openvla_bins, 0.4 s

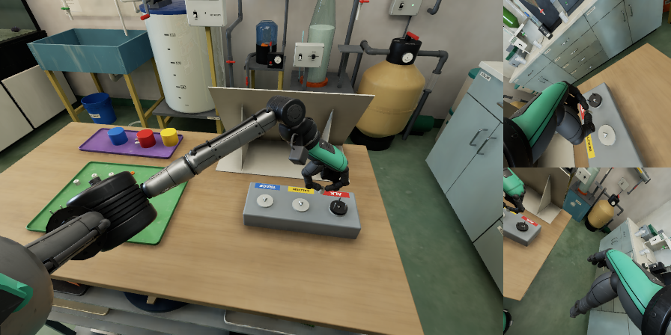R 417 91 300, 1 75 66, 29 -63 72, 96, tips 15 -12 123, 21 106 124, 4 106 125, -13 107 122, -28 104 102. L 165 53 564, 0 75 66, -100 -3 3, 3, tips 17 -34 107, 18 -57 108, 7 -45 63, -10 -43 56, -22 -42 51. Base. Head 17 39. Camera 531, -1 -75 -67

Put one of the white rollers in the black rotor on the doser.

128 128 128 128 128 128 255 128 128 128 128 128 128 128 128 128 128 128 128 128 128 128 162 134 138 128 128 128 0 128 128 128 128 128 128 128 128 128 128 128 128 128 128 128 128 128 128 128 128
